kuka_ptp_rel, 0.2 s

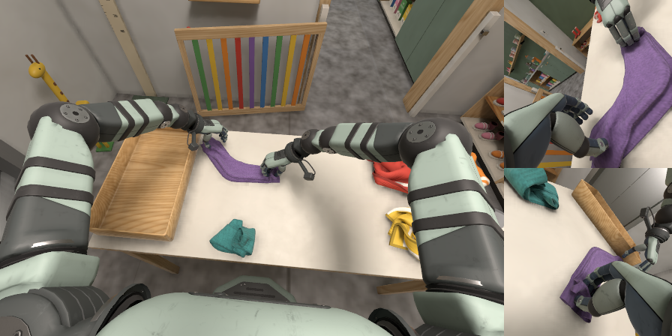R joints 94 13 36 73 0 -28 -97, 519 -30 16, 0 1 -100, 1 100 1, 16, tips 13 28 104, 17 58 105, 4 55 105, -11 52 102. L joints 95 28 40 66 6 -21 -82, 617 179 43, 1 0 -100, -62 79 0, 45, tips 13 -10 104, 18 -68 105, 3 -68 105, -10 -68 103. Torso joints 748. Base. Head 5 58. Camera 124 7 687, 52 5 -85, 9 -100 0

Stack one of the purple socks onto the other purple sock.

R: GRIP(16.6)
R: SET_index({index_x 0.0, index_y 1.2, index_z 0.9})
L: PTP_REL {A1 -0.45, A2 -0.72, A3 0.00, A4 -2.86, A5 -0.11, A6 -2.11, A7 0.13}
